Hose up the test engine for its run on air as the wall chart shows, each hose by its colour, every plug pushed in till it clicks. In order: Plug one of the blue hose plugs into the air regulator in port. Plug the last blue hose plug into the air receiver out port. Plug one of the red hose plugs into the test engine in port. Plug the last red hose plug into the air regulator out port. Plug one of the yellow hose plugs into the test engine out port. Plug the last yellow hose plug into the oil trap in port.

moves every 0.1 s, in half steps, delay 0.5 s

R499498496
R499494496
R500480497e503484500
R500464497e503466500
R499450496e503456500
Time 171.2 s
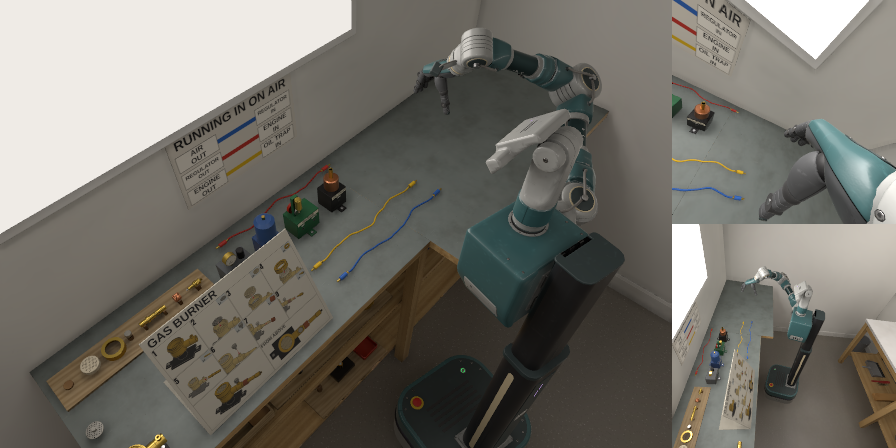C550 R557711532500600500445500583096t515488623i521606624m504606625r487607622l472604602e645697523

R499448496e500456500
R500450497e500456500
R500454497e503458500
R500458497e503460500
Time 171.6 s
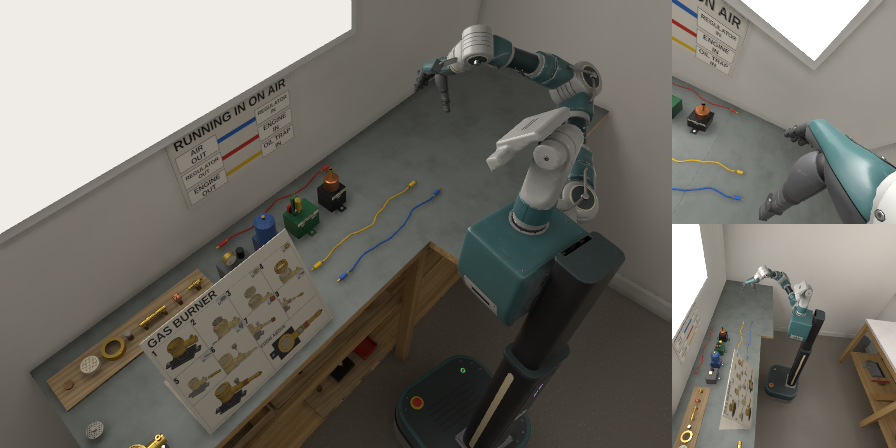C550 R557707532500600500445500583096t515488623i521606624m504606625r487607622l472604602e645693523

R499470496e504466501
R499486496
hold
hold
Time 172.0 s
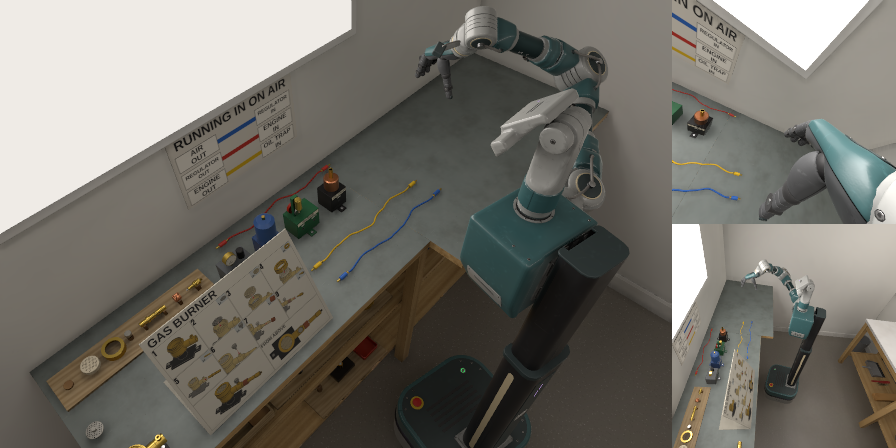C550 R557696532500600500445500583096t515488623i521606624m504606625r487607622l472604602e645683523

hold
hold
B500501501
B501507509
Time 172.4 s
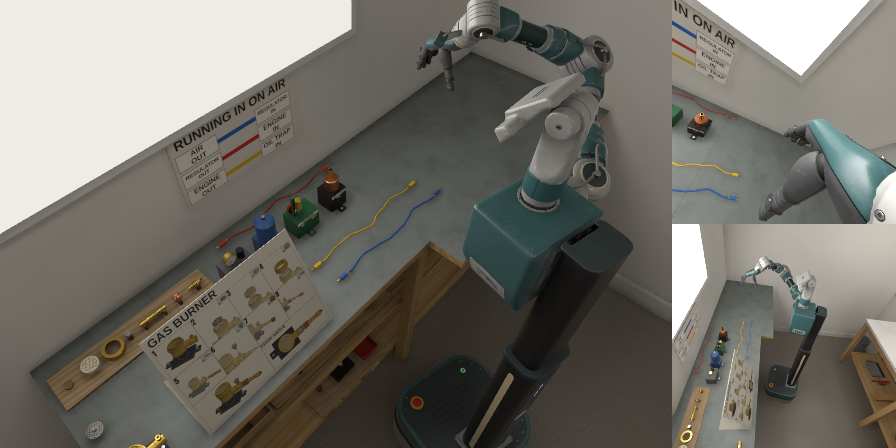C550 R557693532500600500445500583096t515488623i521606624m504606625r487607622l472604602e645679523

B503517522
B504529537
B505540551
B505549562
B506555569
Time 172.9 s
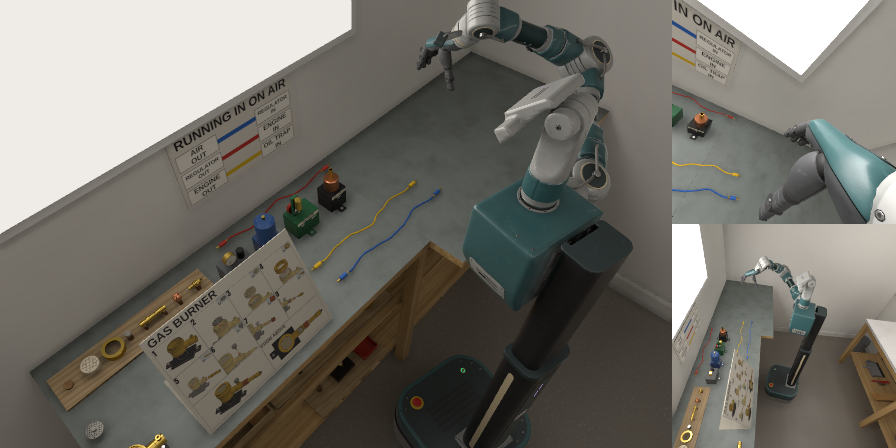C550 R556693532500600500444500583096t515488623i521606624m504606625r487607622l472604602e643679523

B506558573
B506558575
B505556573
B505552567
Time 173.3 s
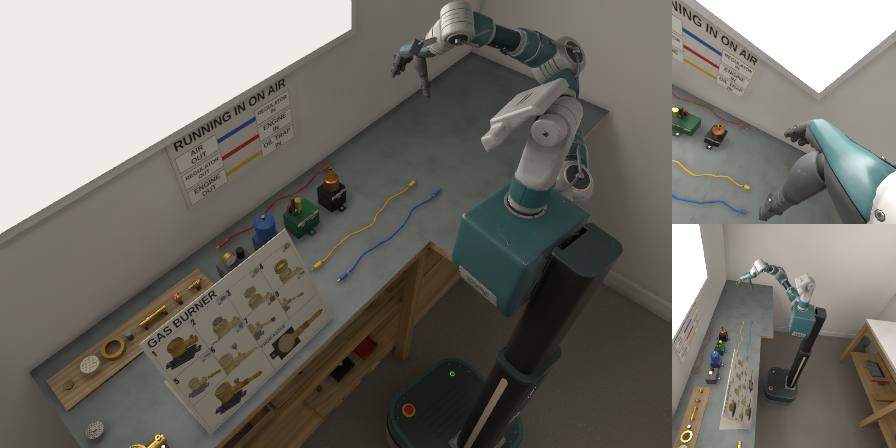C550 R535693523500600500437500577096t515488623i521606624m504606625r487607622l472604602e623679522

B504546559
B504538548
B503527535
B503515520
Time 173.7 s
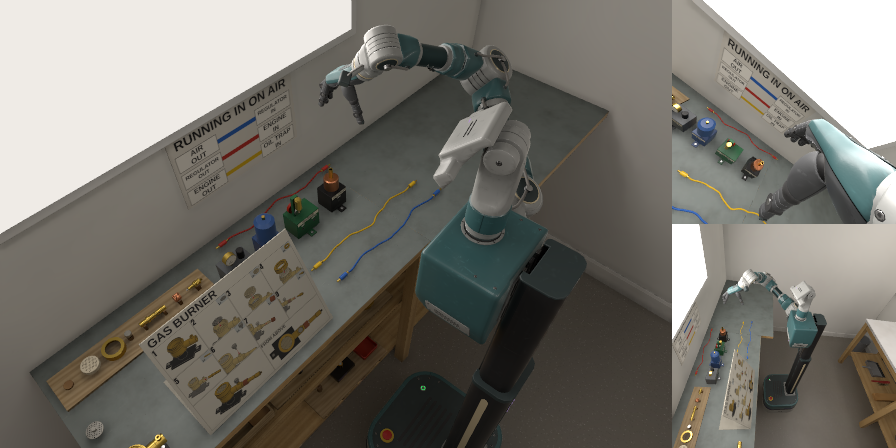C550 R486693489500600500420500560096t515488623i521606624m504606625r487607622l472604602e567679509

hold
hold
hold
hold
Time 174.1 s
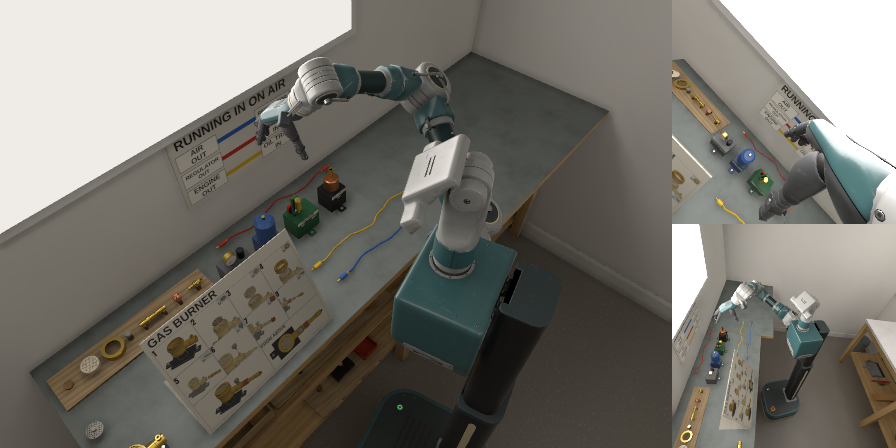C550 R460692462501600500412500547096t515488623i521606624m504606625r487607622l472604602e543679497

hold
hold
hold
hold
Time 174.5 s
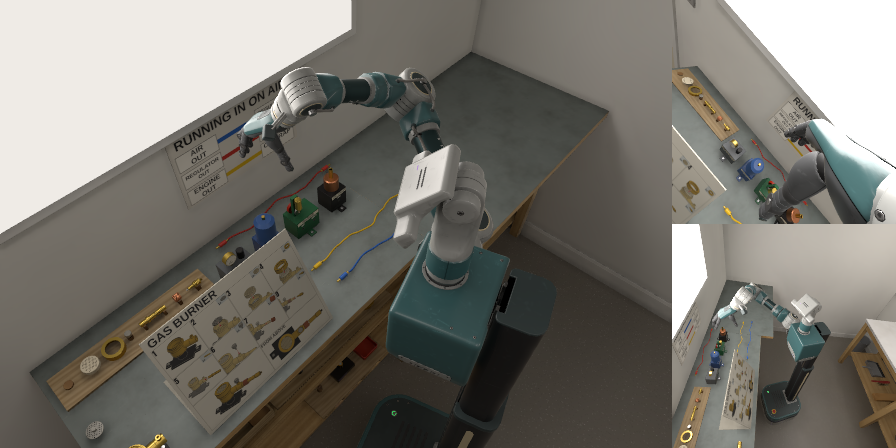C550 R455692457500600500410500544096t515488623i521606624m504606625r487607622l472604602e536679493

R484512480496504495500t500501501i500499501m500498500r500498500l500499501
R461526457492508488500t500507501i500493501m500493500r500493500l500495503
R440540440491510482500t500511501i500488501m500488500r500488500l500492504
R432544434489512482500t500515501i500486501m500488500r500488500l501492504
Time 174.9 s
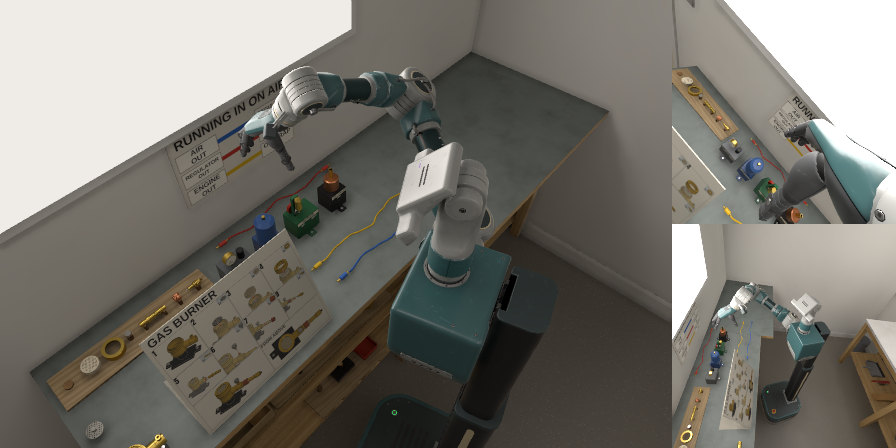C550 R455693456500600500410500544096t515488623i521606624m504606625r487607622l472604602e536679493

R433546432486512481500t500513500i500488500m500488500r500488500l501492504
R435548433486512481500t500512500i500489500m500488500r500488500l500492503
R434548433486514481500t500513500i500490500m500488500r500488500l500491502
R433548432486514481500t500512500i500489500m500488500r500488500l500488501
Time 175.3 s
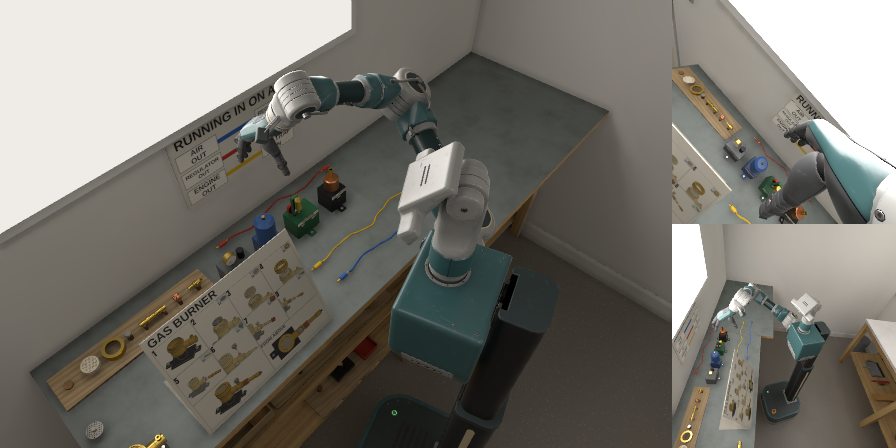C550 R450696451506600496412507547093t515493624i521600625m504602625r488602622l472601604e526678489

R433548432486512481500t500505500i500498500m500499500r500495500l500492500
R433550432487512483500t501518497i500491499m500496499r500495500l500493500
R440554434487512485500t500501500i500497500m500496500l500499500
R451558435487512485500t500507499i500493499m500495500l500497500
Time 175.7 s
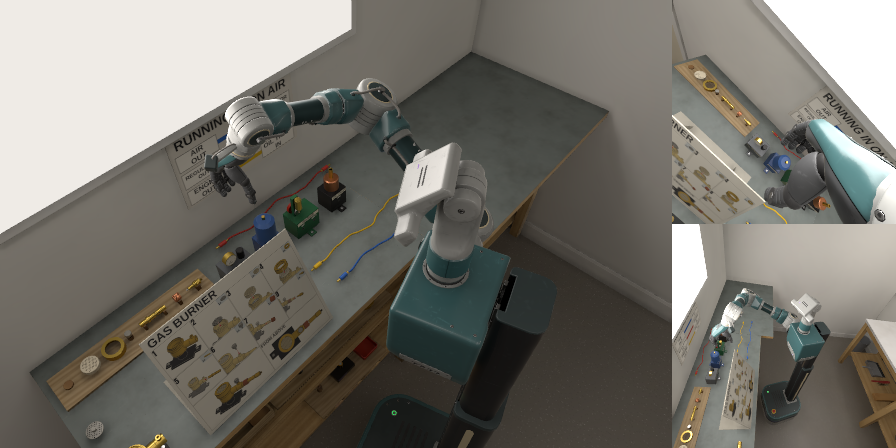C550 R436706437520597486419524554060t515509624i521584626m504585625r488585622l472590609e507679478

R481564447491508490500t499494501i500501500
R510566460
R524556475
R520540482
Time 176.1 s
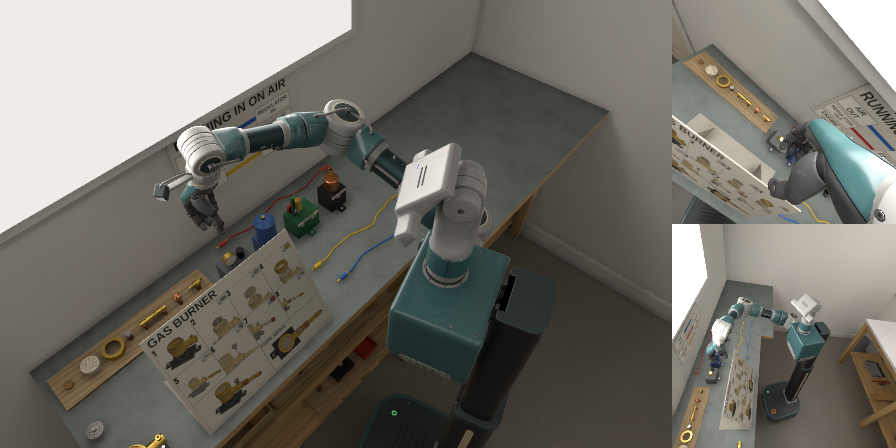C550 R423715424530592476428539558042t515520624i521577626m504579625r488577622l472580609e495682466

R509520489
hold
R501500496
hold
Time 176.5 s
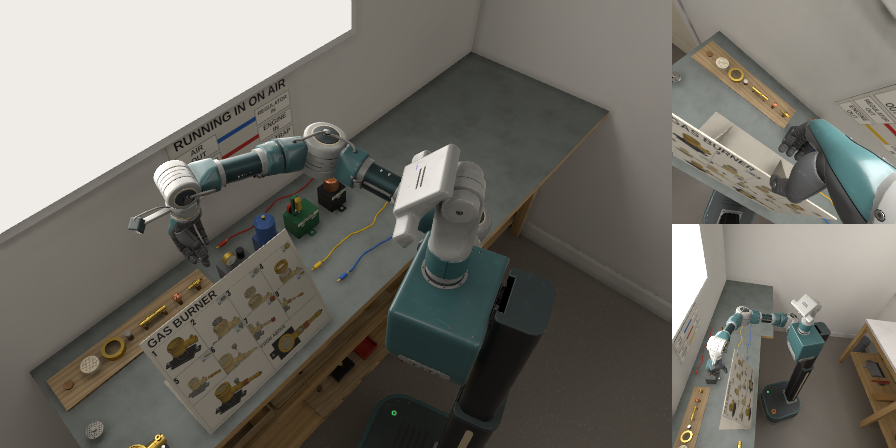C550 R419730412536588468435548559038t515521624i521574625m504575625r488575622l472577609e488690459

hold
hold
R501498498
hold
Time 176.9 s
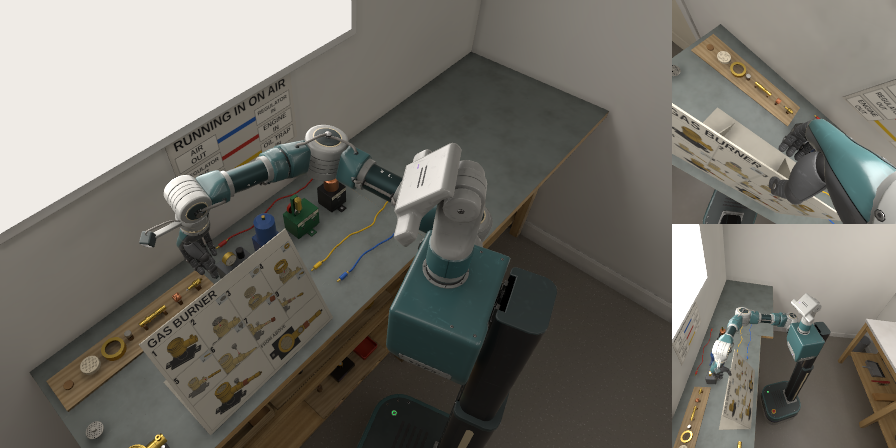C550 R421734411536588468435548559039t515520624i521574625m504574625r488575622l472577609e488692460

R503498495
R503498495
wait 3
R505518488500502500500
R511538478
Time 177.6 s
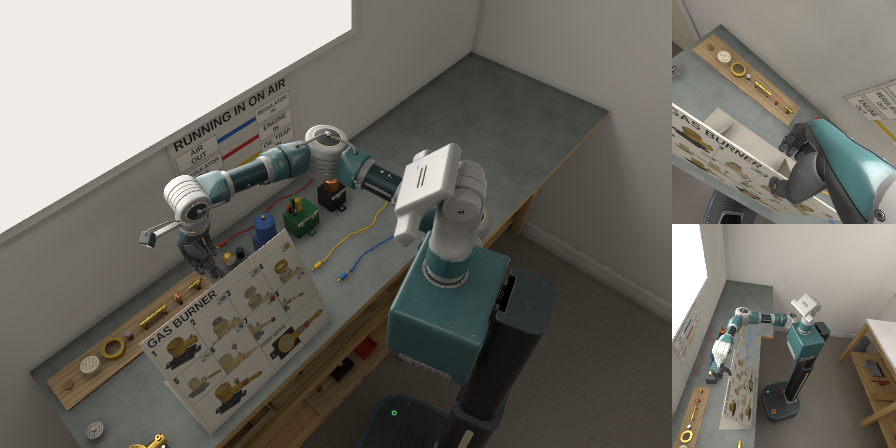C550 R421734410536588468435548559039t515520624i521574625m504574625r488575622l472577609e488692460

R516548475
R518546476
R519542478
R518536482
R511522489
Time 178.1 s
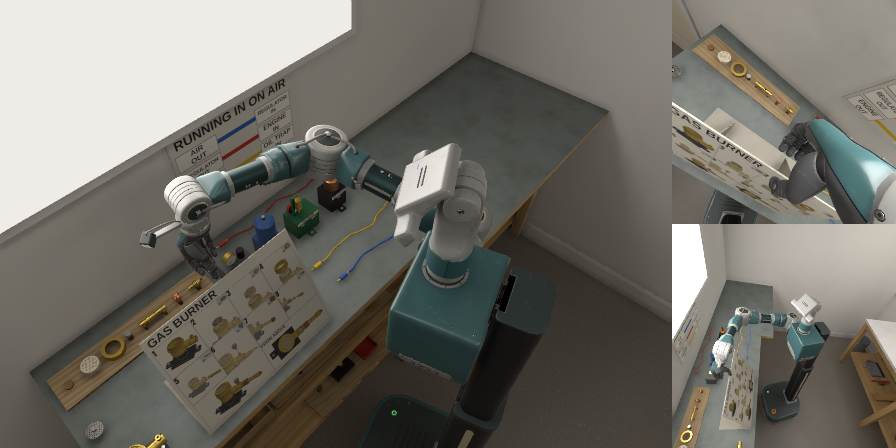C550 R421735410535588468435548559039t515520624i521574625m504574625r488575622l472577609e488692460

hold
hold
hold
Rt500505500i500495500m500495500r500495500l500495500
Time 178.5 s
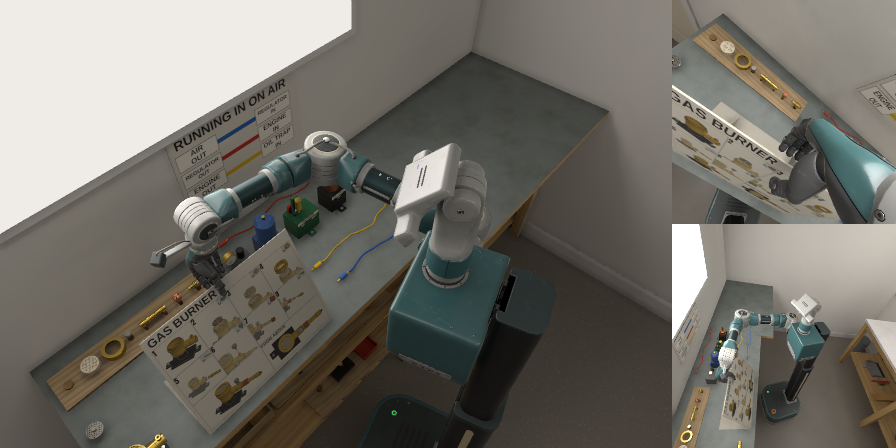C550 R425746405535588467435548559039t515520624i521574625m504574625r488575622l472577609e488698461

hold
Ri500495500m500495500r500495500l500495500
Rt500504500i500495500m500495500r500495500l500495500
Rt500504500i500496500m500495500r500495500l500495500
Rt500504500i500495500m500495500r500495500l500495500
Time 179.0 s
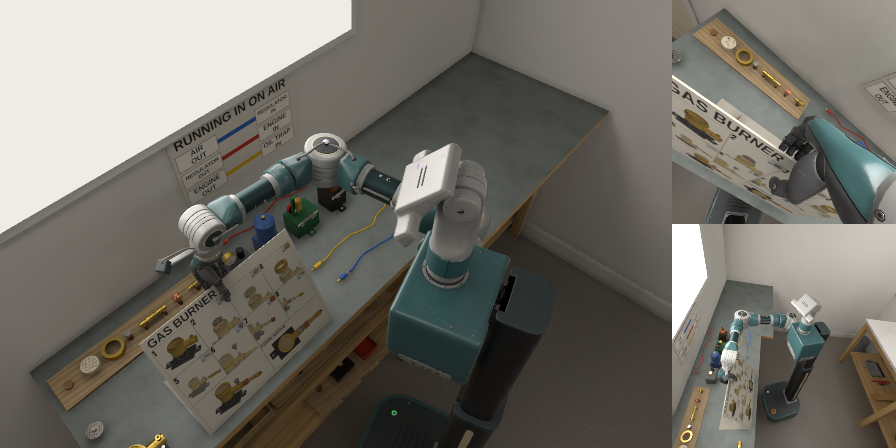C550 R426748404535588467435548559037t515521624i521573625m504573625r488574622l472575609e488699462

Rt500504500i500495500m500495500r500495500l500495500
Rt500504500i500495500m500495500r500495500l500494500
Rt500504500i500495500m500495500r500495500l500494500
Rt500504500i500495500m500495500r500494500l500494500
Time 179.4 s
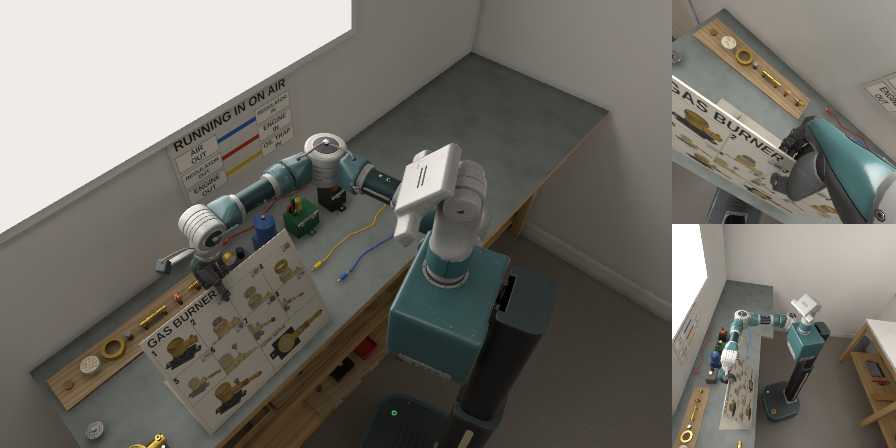C550 R426748404535588467435548559024t515527624i521566625m504566625r488567622l472568609e488699461

Rt500504500i500495500m500495500r500494500l500494500
Rt500504500i500495500m500495500r500494500l500494500
Rt500505500i500495500m500495500r500494500l501495500
Rt500505500i500495500m500495500
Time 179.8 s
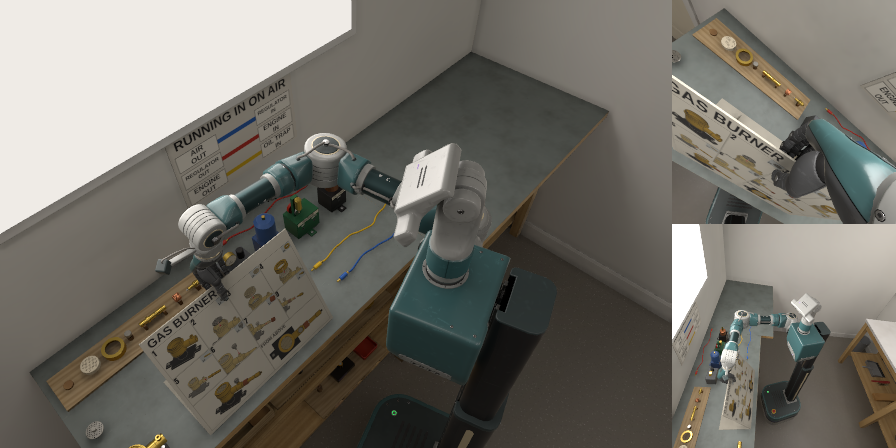C550 R426748404535588467435548559014t515531624i521560625m504560625r488560622l472561609e488699461

Rt500505500r500500499
Rt501508497i500496498m500498498r500497499l500496500
Rt503524489i499488494m500494496r501496498
Rt505536480i498480490m501490494r501495498l501496499
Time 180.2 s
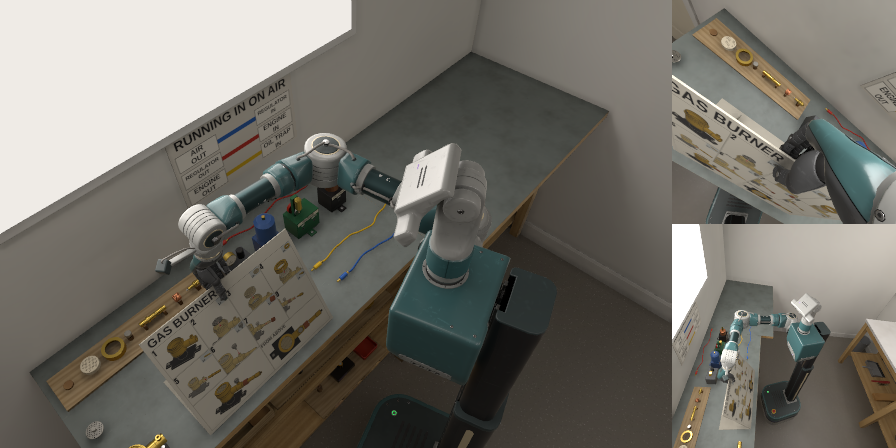C550 R426748404535588467435548559003t515536624i521554626m504554626r487553622l472554610e488699461

Rt506539477i498479489m501489494r501494497
Ri498477488m501489494l501497499
Ri498477488
hold
